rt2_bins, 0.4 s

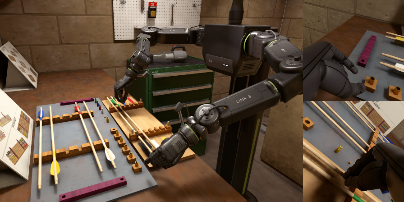R 606 -63 82, 0 0 -100, 100 1 0, 0, tips 12 35 105, 20 41 105, 6 43 106, -8 34 55, -18 33 49. L 661 355 63, 47 -56 -69, -76 -65 0, 11, tips 12 -23 105, 13 -56 106, 6 -36 63, -8 -34 55, -17 -33 50. Base. Camera 883 832 445, -40 -84 -36, -91 42 1

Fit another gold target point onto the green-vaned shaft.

0 128 128 128 128 128 128 255 128 128 128 128 128 128 128 128 128 128 128 128 128 128 128 144 115 112 127 127 128 222 128 128 128 128 128 128 128 128 128 128 128 128 128 128 128 128 128 128
